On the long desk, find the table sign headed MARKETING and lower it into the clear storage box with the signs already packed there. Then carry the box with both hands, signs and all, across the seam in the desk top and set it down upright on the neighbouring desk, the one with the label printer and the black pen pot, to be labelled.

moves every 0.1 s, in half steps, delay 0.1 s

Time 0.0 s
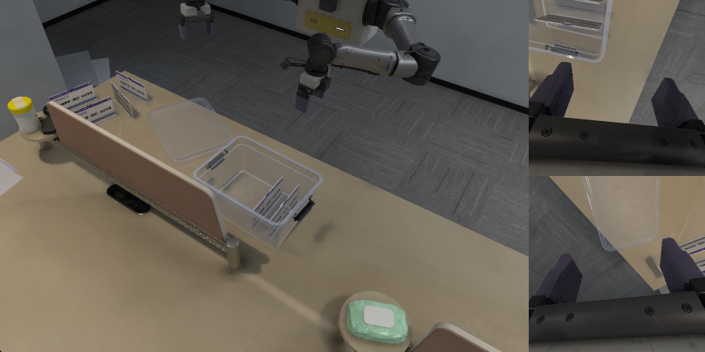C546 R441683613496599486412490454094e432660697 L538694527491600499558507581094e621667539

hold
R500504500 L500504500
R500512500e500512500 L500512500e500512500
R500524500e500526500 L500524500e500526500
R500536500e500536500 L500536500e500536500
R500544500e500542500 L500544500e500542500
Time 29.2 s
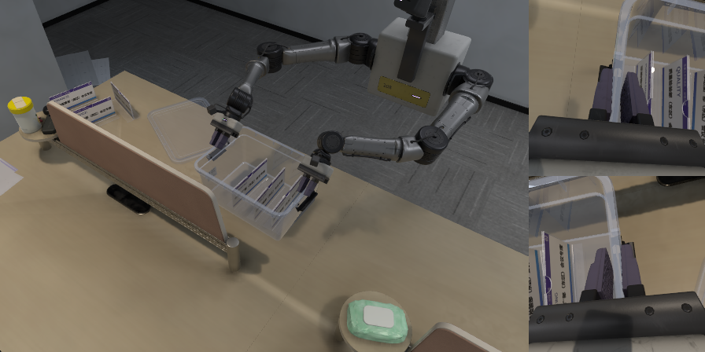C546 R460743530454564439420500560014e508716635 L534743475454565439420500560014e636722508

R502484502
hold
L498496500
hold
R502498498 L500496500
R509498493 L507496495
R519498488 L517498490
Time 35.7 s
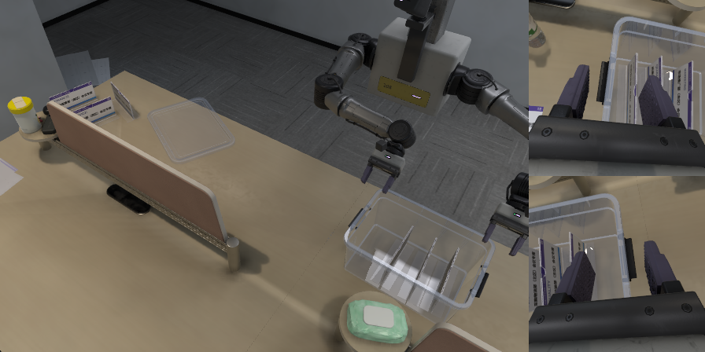C546 R587727471451558435420500560060e559707565 L661727416451558435420500560060e744718499

R509480511 L509480511498500502500
R502492504 L504492504
hold
hold
hold
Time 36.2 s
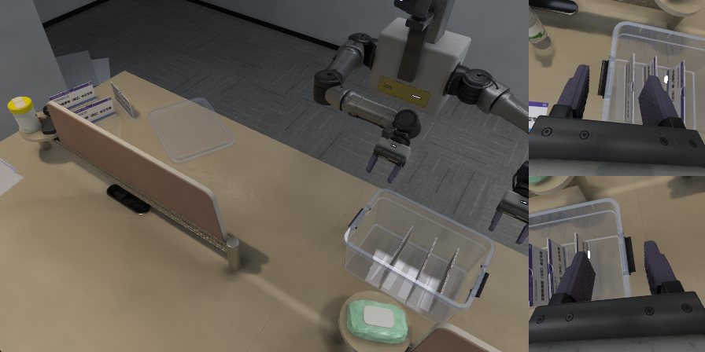C546 R589723473450556434420500560060e558705565 L663723418451556434420500560060e746718500

hold
hold
hold
hold
hold
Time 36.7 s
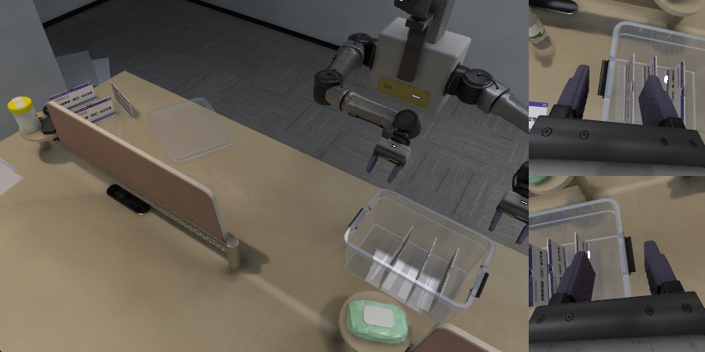C546 R589723473450556434420500560060e558705565 L663723418451556434420500560060e746718500

hold
hold
hold
hold
hold
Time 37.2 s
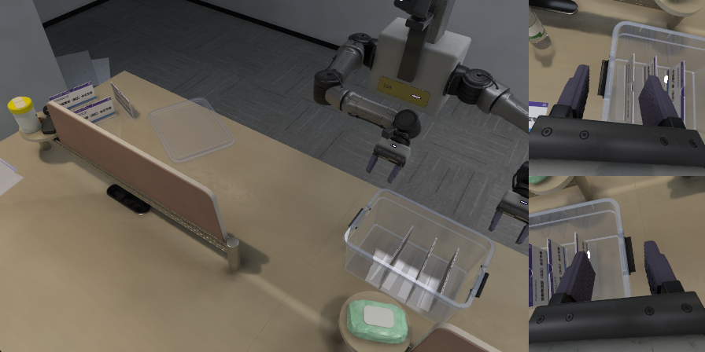C546 R589723473450556434420500560060e558705565 L663723418451556434420500560060e746718500

done
